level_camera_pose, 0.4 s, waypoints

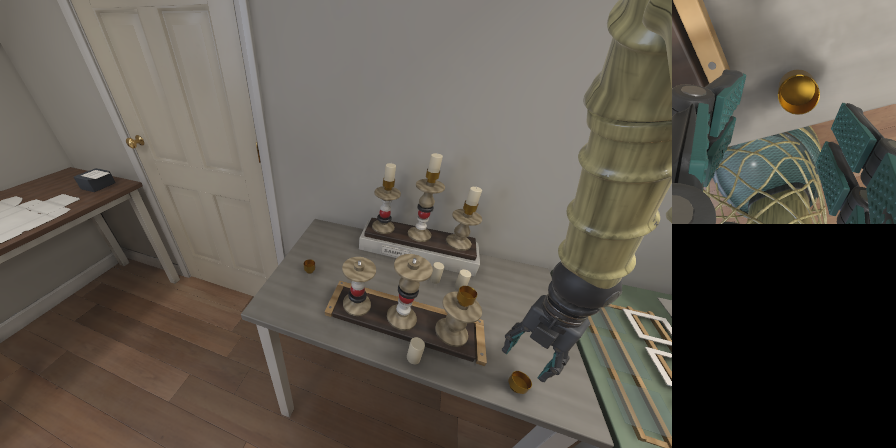R 419 574 317, 0 100 0, 60 0 -80, 62. Base. Camera 695, 0 58 82, 100 0 0
R605644329500600500560500420062 B500500500

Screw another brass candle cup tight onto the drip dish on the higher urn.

R607657326501600500554499416062
